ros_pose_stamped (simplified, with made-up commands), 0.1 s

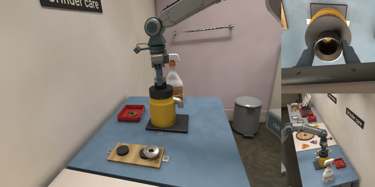R 597 -202 1103, -1 0 -100, -13 -99 0, 53. Base. Camera 633 490 1320, 8 -93 -36, -99 -4 -12
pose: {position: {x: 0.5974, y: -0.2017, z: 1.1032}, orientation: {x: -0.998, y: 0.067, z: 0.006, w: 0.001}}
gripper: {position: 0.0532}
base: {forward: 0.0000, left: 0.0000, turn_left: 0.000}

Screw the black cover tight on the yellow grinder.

pose: {position: {x: 0.5975, y: -0.2019, z: 1.1011}, orientation: {x: -0.995, y: -0.104, z: 0.006, w: 0.010}}
gripper: {position: 0.0661}
base: {forward: 0.0001, left: 0.0000, turn_left: 0.000}
